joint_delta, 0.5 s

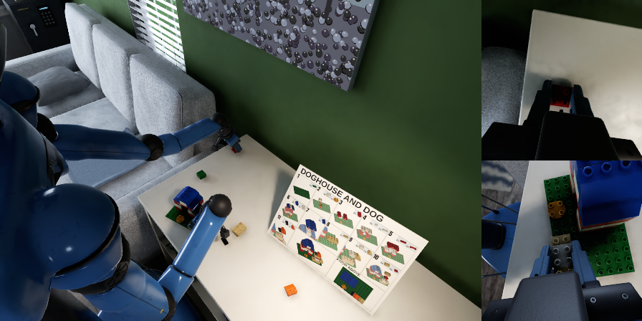R joints -18 1 113 34 -111 -79, 372 3 49, -18 50 -85, 94 34 0, 30. L joints 3 45 42 2 -62 -5, 769 243 19, 42 -1 -91, -3 -100 0, 31. Torso joints 584. Base. Camera 126 -548 978, 45 53 -72, 76 -65 0

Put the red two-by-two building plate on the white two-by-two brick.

R496500500495499503511 L500500499500500500470 B500500500
